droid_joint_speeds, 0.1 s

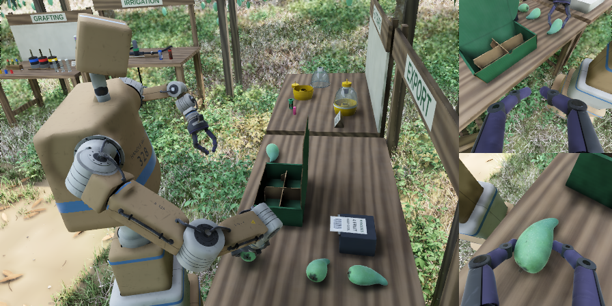R joints 55 28 -73 72 -65 3 111, 379 -121 43, -11 55 -83, 98 20 0, 53, tips 0 -36 146, 0 33 146. L joints -31 63 31 120 -67 13 133, 289 342 183, 33 -64 -69, -88 -47 1, 14, tips 0 15 146, 0 -15 147. Torso joints 583. Base. Camera 308 -1016 921, 4 87 -49, 99 -10 -9

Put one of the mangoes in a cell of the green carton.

[0.41, -0.22, -0.05, 0.28, -0.47, -0.30, 0.35, 0.69, 0.000, 0.000, 0.000, 0.000, 0.000, 0.000, 0.00, 0.00, 0.00, 0.00, 0.00, 0.00, 0.00, 0.89, 0.000, 0.000, 0.000, 0.000, 0.000, 0.000, 0.000, 0.000, 0.000, 0.00]
